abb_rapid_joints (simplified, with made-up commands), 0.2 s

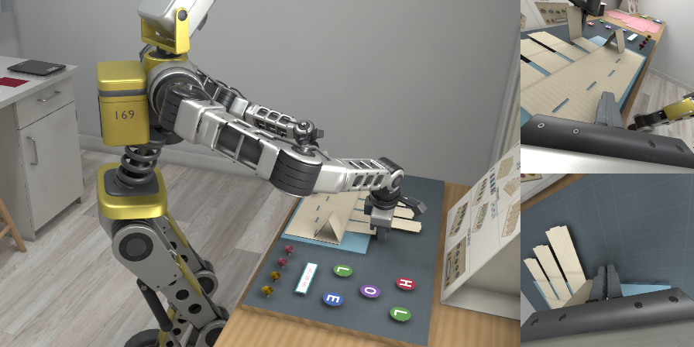R joints 75 55 -93 82 -87 56 -124, 524 -287 34, 21 27 -94, -51 -79 -34, 4. L joints 45 27 -65 78 -66 55 -80, 434 -34 40, -13 -89 -44, -99 15 -1, 0. Torso joints 390. Base. Camera -120 -1441 817, 24 86 -44, 97 -26 3
T_ROB_R: MoveAbsJ [74.6,55.0,-92.8,81.7,-86.8,55.9,-123.6], v10, fine, tool0;
T_ROB_R: g_MoveTo 3.9;
T_ROB_L: MoveAbsJ [45.1,26.7,-64.9,78.2,-65.9,54.6,-79.8], v10, fine, tool0;
T_ROB_L: g_MoveTo 0.0;
Set_torso [390.2];
Set_base [0.0,0.0,0.0];

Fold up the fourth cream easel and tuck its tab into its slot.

T_ROB_R: MoveAbsJ [74.8,54.7,-92.9,82.0,-87.0,56.2,-122.9], v20, fine, tool0;
T_ROB_R: g_MoveTo 7.0;
T_ROB_L: MoveAbsJ [45.1,26.4,-66.1,77.2,-67.3,54.5,-79.3], v80, fine, tool0;
Set_torso [389.4];
Set_base [-0.1,0.1,0.0];
